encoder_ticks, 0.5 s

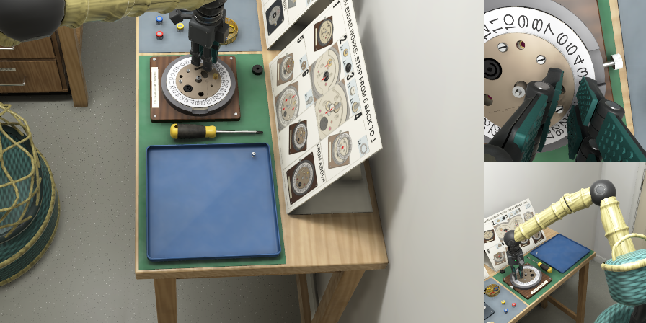R joints 141 28 27 104 -45 -57 -104, 732 -221 69, -2 1 -100, 64 77 0, 17. Torso joints 556. Camera 477 -1299 1396, 18 50 -85, 97 -23 7
3652,2368,2354,3232,1531,1399,860,17,556

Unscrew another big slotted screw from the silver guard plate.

3683,2232,2220,3212,1720,1503,1431,17,555
